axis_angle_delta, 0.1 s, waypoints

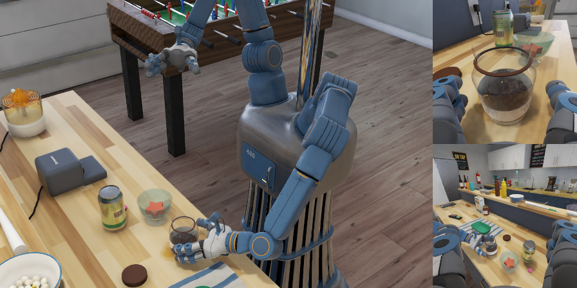R 468 -60 403, 72 69 -7, 69 -72 -7, 115, tips 0 -72 116, 15 70 117, -15 70 117. L 609 241 53, 48 -84 -26, -87 -50 0, 107, tips 0 65 116, 15 -64 118, -15 -64 118. Camera 1118 1080 1012, -48 -68 -55, -82 58 0

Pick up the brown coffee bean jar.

right position: 0.0 0.0 0.1
left position: 1.2 -2.1 -0.4; rotation: 0.65 -0.17 0.74 0.1; gripper: 10.0; thumb: 0.0 -0.4 0.0; index: 0.0 0.4 0.0; middle: 0.0 0.4 0.0
